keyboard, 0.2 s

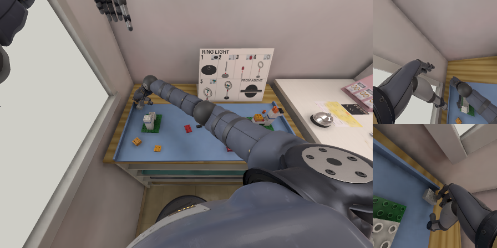R -259 545 566, 6 97 25, -97 0 25, 27, tips 16 18 106, 16 76 108, 6 44 74, -10 40 66, -22 39 59. L -198 118 493, 0 100 0, 56 0 -83, 96, tips 15 12 123, 21 -106 124, 4 -106 125, -13 -107 122, -28 -104 102. Head -24 53. Camera 1429, 0 80 60, 100 0 0

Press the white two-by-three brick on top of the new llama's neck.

R> a1
